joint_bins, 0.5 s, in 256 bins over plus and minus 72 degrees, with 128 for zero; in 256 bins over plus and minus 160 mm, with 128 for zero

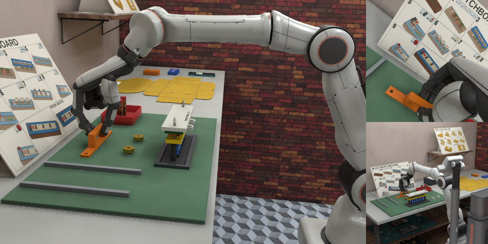R joints 0 18 74 -16 60 -16, 754 20 55, 0 0 -100, 100 -1 0, 16, tips 21 47 177, 34 84 178, 9 85 177, -14 57 94, -31 55 85. Torso joints 196. Base. Camera 439 895 368, 10 -95 -30, -99 -12 4

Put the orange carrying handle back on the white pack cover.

128 127 125 127 132 127 0 129 137 125 127 124 127 127 124 127 128 128 123 129 129 124 128 128 128 128
